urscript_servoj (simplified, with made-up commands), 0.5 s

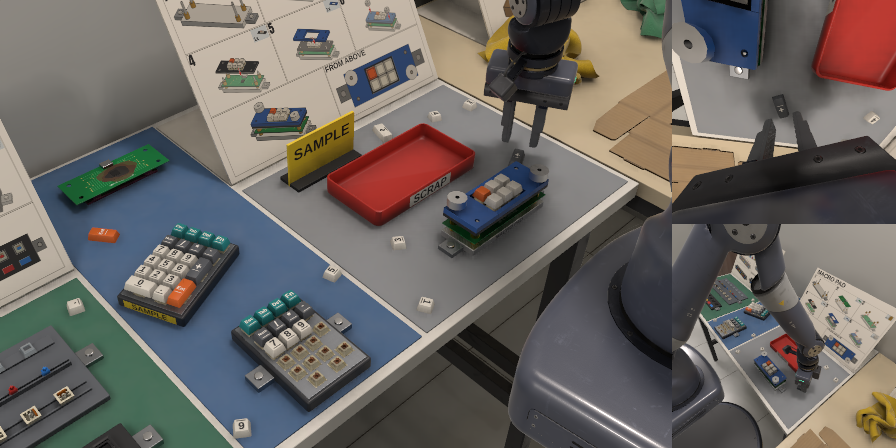R joints 36 47 101 -9 27 41, 391 -258 842, 4 -11 -99, 93 36 -1, 28. Torso joints 539. Base. Camera -10 604 1477, 49 -57 -66, -76 -65 0
servoj([0.6246, 0.8200, 1.7649, -0.1575, 0.4649, 0.7194])
rq_move(191)
set_torso([0.539])
set_base([0.000, 0.000, 0.0000])

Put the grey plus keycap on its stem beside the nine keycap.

servoj([0.6284, 0.8382, 1.7655, -0.1484, 0.4441, 0.7219])
rq_move(198)
